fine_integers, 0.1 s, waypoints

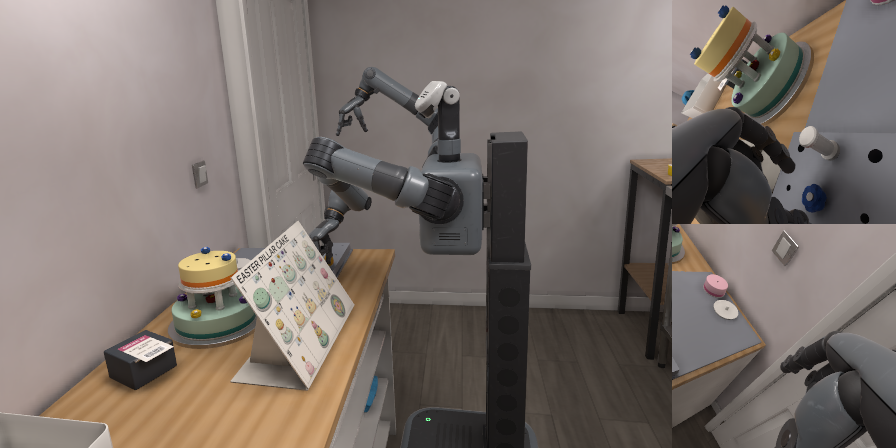R 462 -529 435, -1 0 -100, 90 43 -1, 71, tips 17 -13 122, 29 104 124, 6 43 75, -13 40 66. L 457 32 90, -10 18 -98, -63 -77 -8, 21, tips 16 -20 123, 26 -72 125, 6 -43 74, -13 -40 67. Base. Camera -22 1496 671, 26 -92 -29, -96 -25 -8
46191,-52866,43509,-16784,-26479,83,7062,1685,-1346,12155,2885,10397,12419,560,4334,7472,-1312,4038,6635,45652,3176,8990,-28227,10022,2394,2077,1620,-2030,12343,2577,-7165,12470,560,-4349,7449,-1310,-4019,6682,0,0,0

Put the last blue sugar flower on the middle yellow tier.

46108,-52916,43535,-16805,-26457,62,7025,1648,-1271,12203,2943,10482,12421,560,4335,7483,-1332,4029,6501,45525,3660,7490,-28232,10042,2389,2090,1629,-2019,12344,2522,-7175,12467,560,-4341,7457,-1312,-4018,6692,-1,0,0
